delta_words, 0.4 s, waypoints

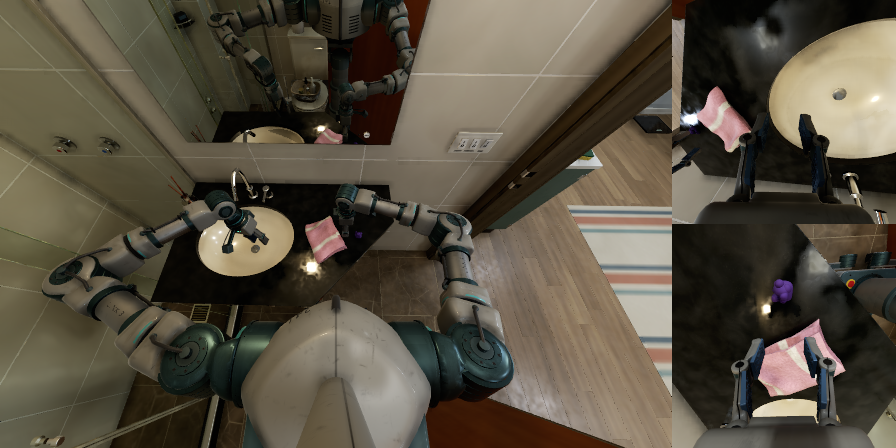R 39 814 414, 1 100 0, -2 0 -100, 51. L -279 747 332, 21 98 -5, -94 21 26, 39. Base. Head 0 62. Camera 1771, 0 88 47, 100 0 0

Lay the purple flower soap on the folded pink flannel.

R right 32 down 1 cw 17 open 4 L left 1 near 1 tipaway 0 B500500500 E500500
